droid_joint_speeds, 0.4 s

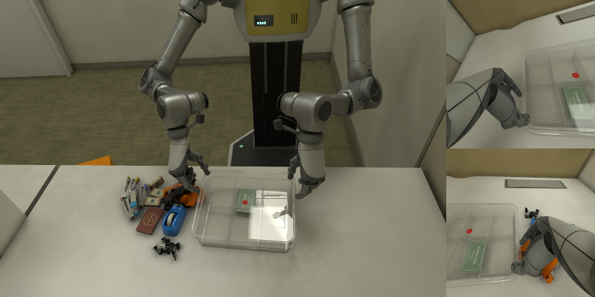R joints 27 38 -28 109 34 -81 78, 653 -226 832, -3 48 -88, 88 -40 -25, 28, tips 14 20 134, 16 83 136, 7 47 80, -11 43 71. L joints 39 12 -34 95 17 -98 73, 666 44 830, -15 -30 -94, -90 -34 26, 28, tips 14 -20 134, 16 -81 136, 7 -47 80, -11 -44 71. Torso joints 700. Camera 1240 -21 1546, -70 -15 -69, -11 99 -11

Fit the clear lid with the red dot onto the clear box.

[0.02, -0.02, -0.02, -0.04, 0.00, -0.02, 0.01, 0.87, 0.000, 0.000, 0.000, 0.003, -0.002, 0.000, 0.000, 0.000, 0.000, 0.000, 0.000, 0.000, 0.01, 0.01, 0.01, -0.06, 0.04, 0.04, -0.05, 0.88, 0.001, 0.000, 0.000, 0.000, -0.003, -0.001, 0.000, 0.000, 0.000, 0.000, 0.000, 0.000, 0.000]
